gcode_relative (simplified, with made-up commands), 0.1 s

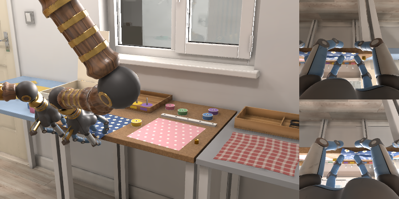R 535 -87 2, 64 0 -77, 54 71 45, 56, tips 0 -38 179, 38 0 179, 0 38 178, -38 0 179. L 536 90 1, 64 0 -77, -55 70 -45, 56, tips 0 38 179, 38 0 179, 0 -38 179, -38 0 179. Base. Camera -432 -914 560, 82 48 -30, 50 -87 0

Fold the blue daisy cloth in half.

T1 G91 G1 X4.8 Y0.1 Z1.0 A0.0 B0.0 C0.0 S44.3
T1 M100 (thumb) 0.0 6.0 0.0
T1 M100 (index) -6.0 0.0 0.0
T1 M100 (middle) 0.0 -6.0 0.0
T1 M100 (ring) 6.0 0.0 0.0
T2 G91 G1 X4.1 Y0.7 Z1.0 A0.0 B0.0 C0.0 S44.5
T2 M100 (thumb) 0.0 -6.0 0.0
T2 M100 (index) -5.0 0.0 0.0
T2 M100 (middle) 0.0 5.0 0.0
T2 M100 (ring) 6.0 0.0 0.0
